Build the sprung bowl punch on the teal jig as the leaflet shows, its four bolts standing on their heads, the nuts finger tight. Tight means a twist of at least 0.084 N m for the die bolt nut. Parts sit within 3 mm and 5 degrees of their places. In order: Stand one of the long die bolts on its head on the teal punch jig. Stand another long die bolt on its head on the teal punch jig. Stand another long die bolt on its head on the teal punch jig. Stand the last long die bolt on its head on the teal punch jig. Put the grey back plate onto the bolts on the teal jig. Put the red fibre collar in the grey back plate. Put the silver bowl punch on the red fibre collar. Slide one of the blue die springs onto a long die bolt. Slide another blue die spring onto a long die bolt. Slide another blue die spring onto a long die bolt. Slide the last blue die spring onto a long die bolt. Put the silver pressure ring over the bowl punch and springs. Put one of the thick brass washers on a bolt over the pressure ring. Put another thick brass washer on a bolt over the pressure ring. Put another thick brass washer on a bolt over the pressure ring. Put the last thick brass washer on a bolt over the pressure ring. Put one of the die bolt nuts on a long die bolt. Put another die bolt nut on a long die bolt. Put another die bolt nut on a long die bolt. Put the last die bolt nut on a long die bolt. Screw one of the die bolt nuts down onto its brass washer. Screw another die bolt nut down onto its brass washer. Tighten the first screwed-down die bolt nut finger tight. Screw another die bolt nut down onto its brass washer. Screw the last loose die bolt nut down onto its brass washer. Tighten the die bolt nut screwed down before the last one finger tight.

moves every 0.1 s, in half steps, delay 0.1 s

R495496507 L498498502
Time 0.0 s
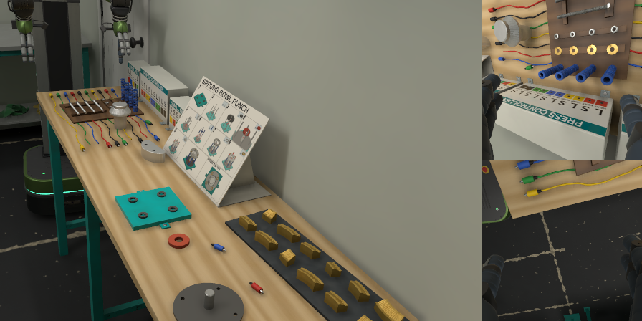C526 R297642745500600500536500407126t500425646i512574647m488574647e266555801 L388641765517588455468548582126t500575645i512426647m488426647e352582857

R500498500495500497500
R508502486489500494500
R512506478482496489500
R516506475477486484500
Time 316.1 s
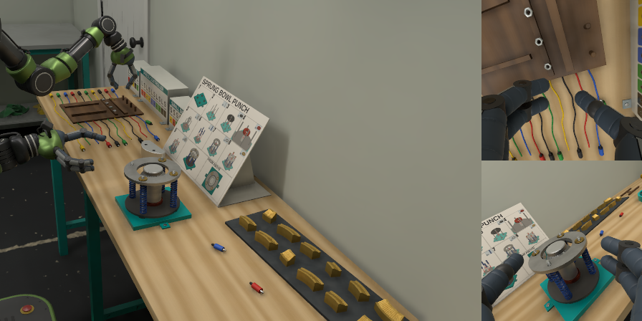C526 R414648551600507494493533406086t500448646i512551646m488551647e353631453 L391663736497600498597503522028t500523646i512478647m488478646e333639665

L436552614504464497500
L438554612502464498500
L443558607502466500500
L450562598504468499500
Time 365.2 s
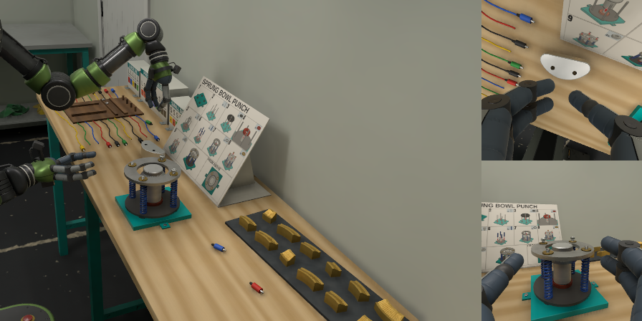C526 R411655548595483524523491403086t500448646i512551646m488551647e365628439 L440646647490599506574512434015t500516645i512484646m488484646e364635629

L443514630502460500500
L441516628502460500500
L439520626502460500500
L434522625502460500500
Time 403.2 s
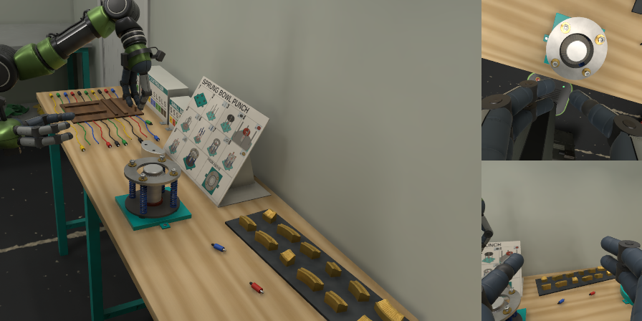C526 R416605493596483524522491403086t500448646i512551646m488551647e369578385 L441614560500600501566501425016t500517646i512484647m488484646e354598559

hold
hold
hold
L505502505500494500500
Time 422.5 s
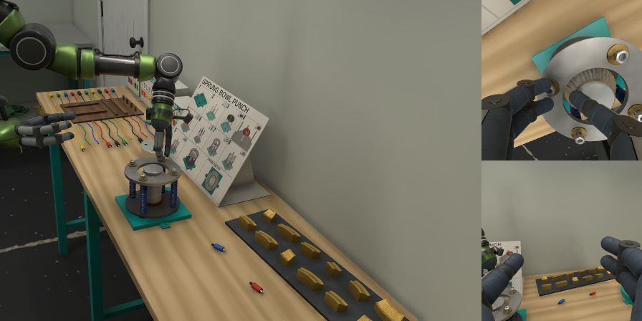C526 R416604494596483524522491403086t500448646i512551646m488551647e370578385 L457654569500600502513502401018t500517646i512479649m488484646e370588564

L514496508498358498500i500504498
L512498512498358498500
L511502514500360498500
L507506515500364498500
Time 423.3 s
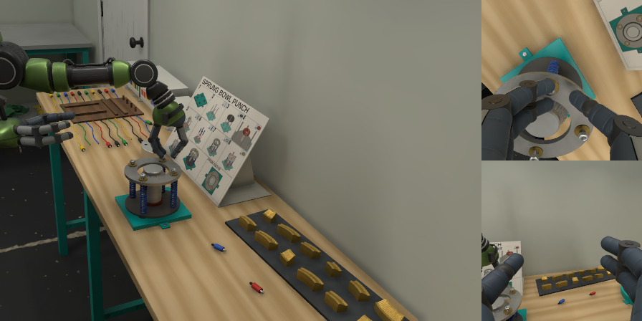C526 R416604494596483524522491403086t500448646i512551646m488551647e369578385 L460655572500600501597500475016t500517646i512485646m488484646e359595560

L485512484498640500500i500499501
L482512487496644501500
L480510489496646501500i500497502
L476510490496646501500
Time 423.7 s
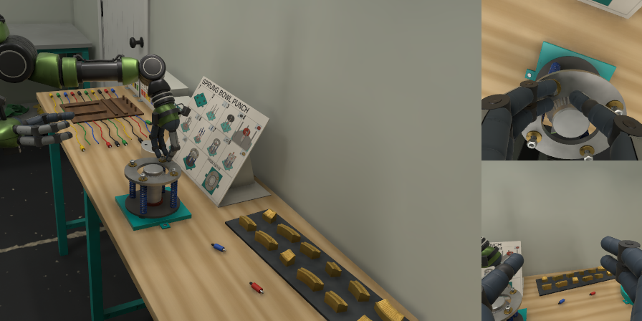C526 R416604494596483524522491403086t500448646i512551646m488551647e369578385 L458655570500600502551502414015t500517646i512486644m488484646e367590564

L475506494496646503500i500496504
L473502498496646503500i500496504
L479496497494596503500i500495504
L491492495494508503500i500494504
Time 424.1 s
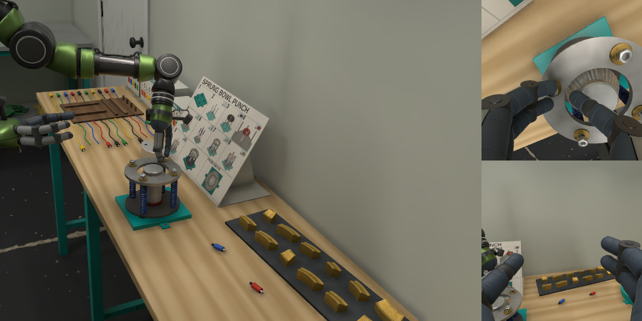C526 R416604494596483524522491403086t500448646i512551646m488551647e369578385 L455655570502600502471503404015t500517646i512486646m488484646e378580566

L503494493496424503500
L510494496498378502500
L512496500498362500500
L513498504498358498500i500499500
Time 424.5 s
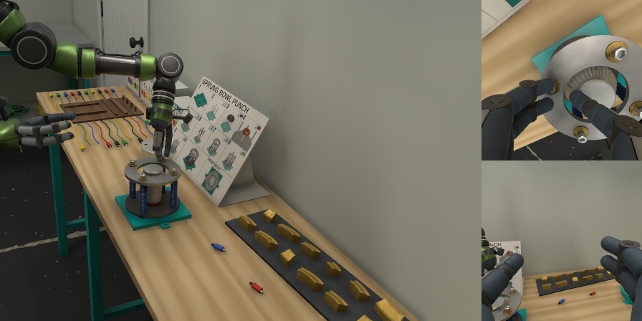C526 R416604494596483524522491403086t500448646i512551646m488551647e370578385 L457654569500600502508502400017t500517646i512482649m488484646e370587565

L513498506498358498500i500502498
L512498510498358498500i500503498
L510500512500360498500
L509504515499362496500i500501499
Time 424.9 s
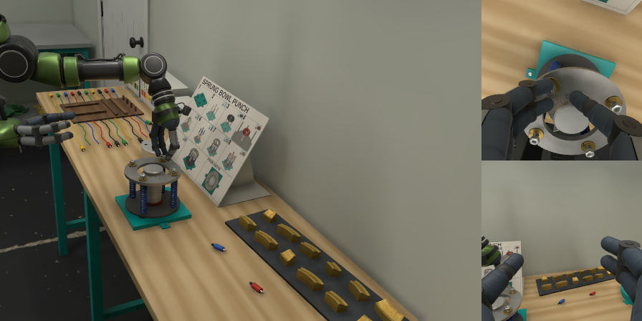C526 R416604494596483524522491403086t500448646i512551646m488551647e370578385 L459654570498600500580502440016t500517646i512483647m488484646e361595561

L506508511499404496500
L500512500499488496500
L492514491502568500500
L487514486502618500500
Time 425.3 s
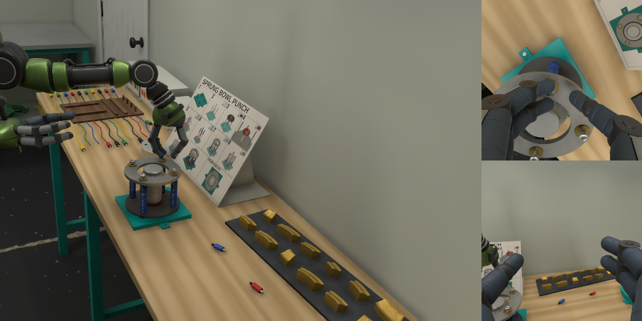C526 R416604494596483524522491403086t500448646i512551646m488551647e370578385 L460655572500600500598500478015t500517646i512485646m488484646e359596560

L485512484500638500500
L483510485498646500500i500497503
L480508487496646501500
L478508490496646503500i500496504
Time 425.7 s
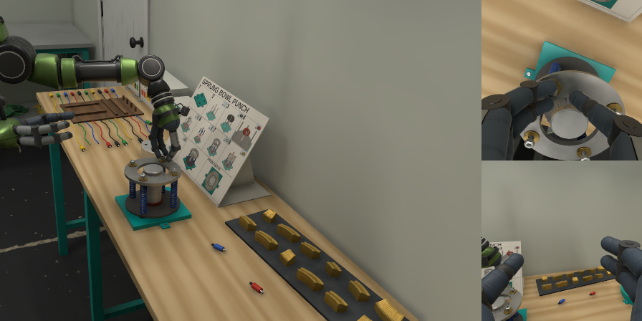C526 R416604494596483524522491403086t500448646i512551646m488551647e369578385 L458655570500600502554502416015t500517646i512487644m488484646e367590563

L475508494496646503500i500495504
L473504498496646503500
L477498498494612503500i500494504
L489494496494526503500
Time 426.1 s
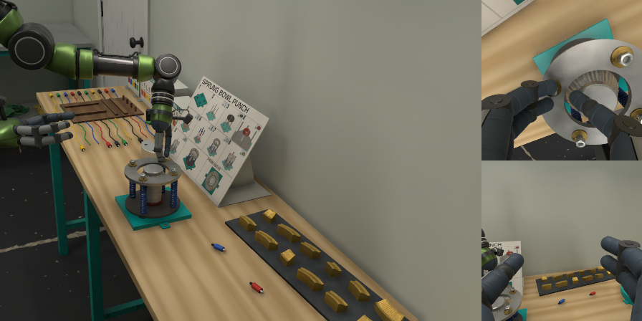C526 R416604494596483524522491403086t500448646i512551646m488551647e369578385 L456655570502600503474503403015t500517646i512486646m488484646e378581566

L501492494494440503500i500494503
L509494494496384503500i500496502
L512496498496364501500
L514496502498358498500i500501499
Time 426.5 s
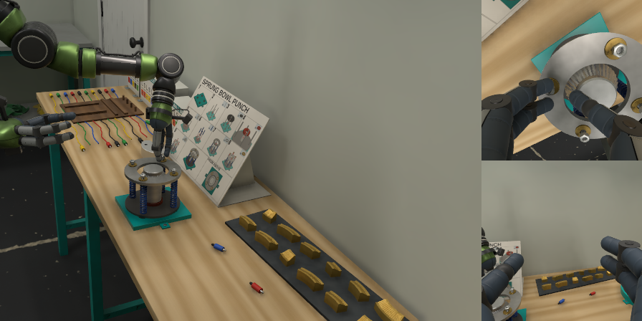C526 R416604494596483524522491403086t500448646i512551646m488551647e370578385 L456654569500600501504501400017t500517646i512481649m488484646e371587565

L513498506498358498500i500503498
L512498510500358498500i500503498
L510500512500358498500
L509504515500360498500i500501499
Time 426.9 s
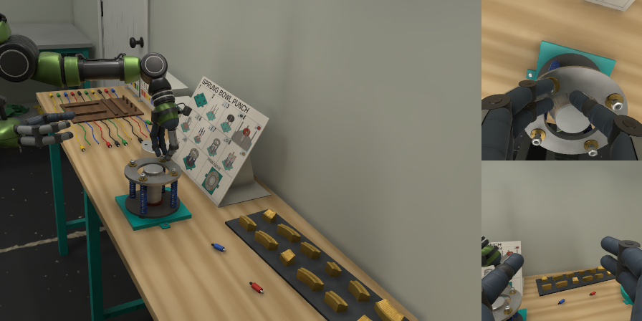C526 R416604494596483524522491403086t500448646i512551646m488551647e370578385 L459654570499600501577501436016t500517646i512483647m488484646e361594561

L506508513499390496500
L501510504499470496500
L495514493500554498500
L489514486500612500500
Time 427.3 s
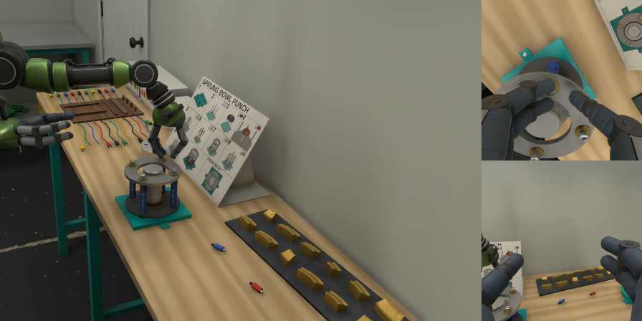C526 R416604494596483524522491403086t500448646i512551646m488551647e370578385 L460655572500600500598500480016t500517646i512485646m488484646e358596559

L487512484500636500500
L483510485498644500500i500498503
L482510487498646500500i500497503
L478510490496648501500
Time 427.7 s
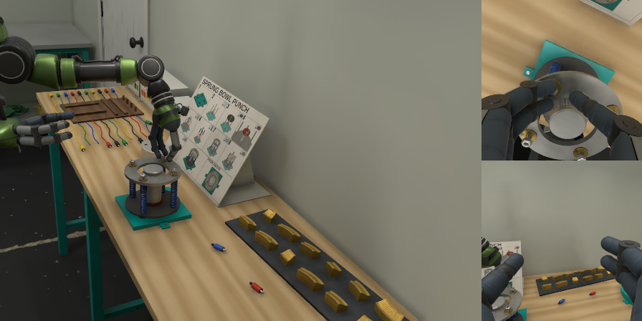C526 R416604494596483524522491403086t500448646i512551646m488551647e369578385 L458655570500600502558502419015t500517646i512487644m488484646e366591563

L477508494496646501500i500495504
L473504497494646503500
L473500498495636505500i500494504
L480500499495596505500i500494504
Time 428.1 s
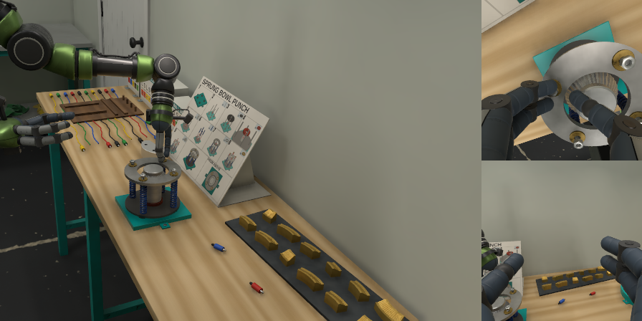C526 R416604494596483524522491403086t500448646i512551646m488551647e369578385 L456655570502600502478502402015t500517646i512486646m488484646e378580566

hold
Li500495503
hold
Li500496502
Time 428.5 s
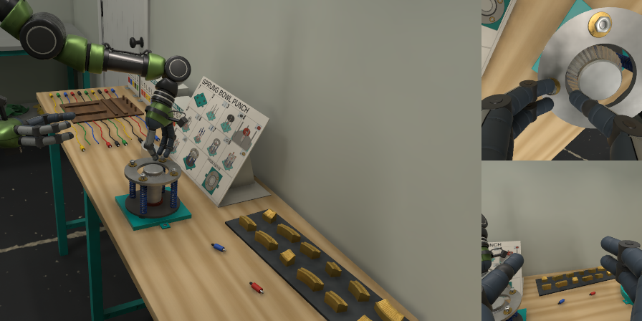C526 R416604494596483524522491403086t500448646i512551646m488551647e370578385 L455655570501600501450501414016t500517646i512484647m488484646e381577566

hold
L497502496498474500500i500497501
L503498493498428500500
L509496494498388500500
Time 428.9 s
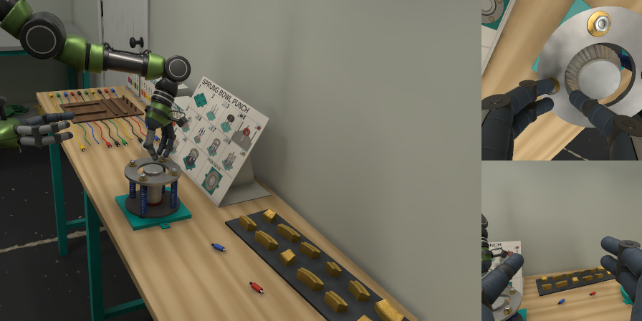C526 R416604494596483524522491403086t500448646i512551646m488551647e369578385 L455655569501600501456501410016t500517646i512483648m488484646e379580566

L511496496498366500500
L514496500496360501500i500498500
L514496502498358498500i500500499
L513496506498358498500i500503499
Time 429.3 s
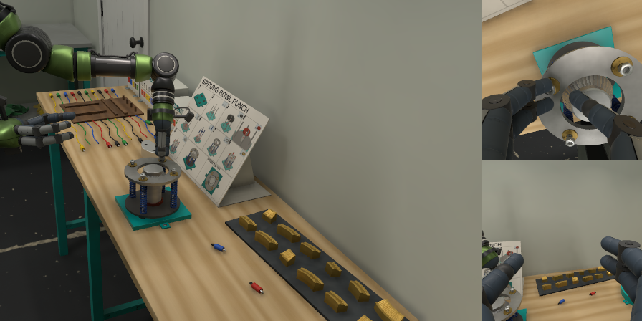C526 R416604494596483524522491403086t500448646i512551646m488551647e370578385 L457654569499600501531501405017t500517646i512481648m488484646e368590564

L512498510500358498500i500503499
L511502514499358496500
L507506515499362496500
L504510510
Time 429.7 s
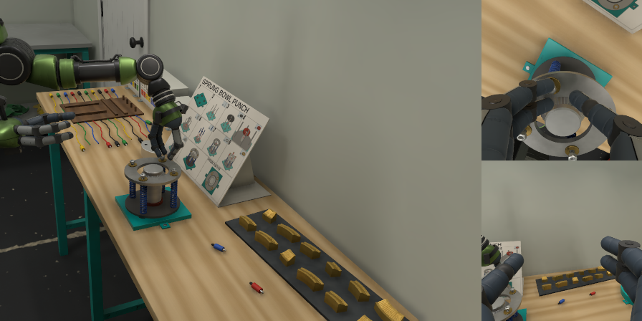C526 R416604494596483524522491403086t500448646i512551646m488551647e370578385 L460654571499600500591501459016t500517646i512484647m488484646e359596560

L500512498500498498500
L492514489500576500500
L487514486500622500500
L485512484500640500500i500498501
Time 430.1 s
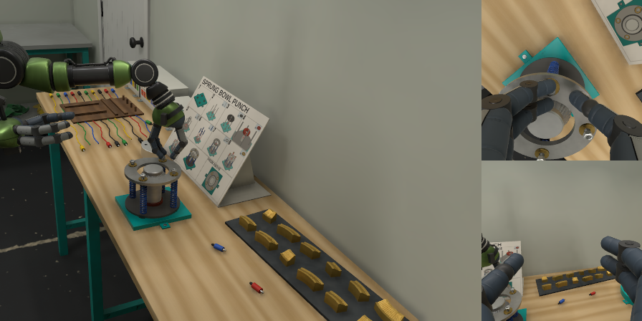C526 R416604494596483524522491403086t500448646i512551646m488551647e369578385 L460655571499600501592501461015t500517646i512486645m488484646e360595561

L483510485498646500500i500497502
L480510487496646501500i500496503
L476508490496646501500i500495504
L475506494496646503500
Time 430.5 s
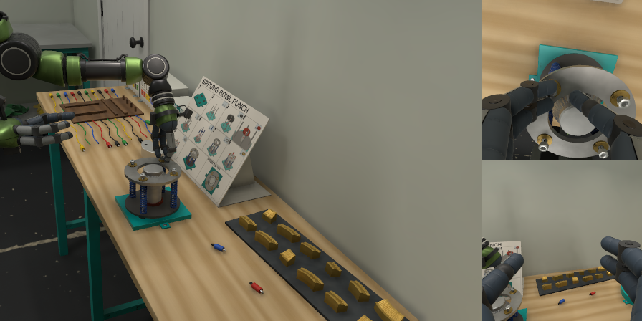C526 R416604494596483524522491403086t500448646i512551646m488551647e369578385 L458655569500600502534502406015t500517646i512486645m488484646e370588565

L473502498496646503500i500494504
L480498499495604505500
L491494495494516503500i500494504
L501494494496432503500i500495503
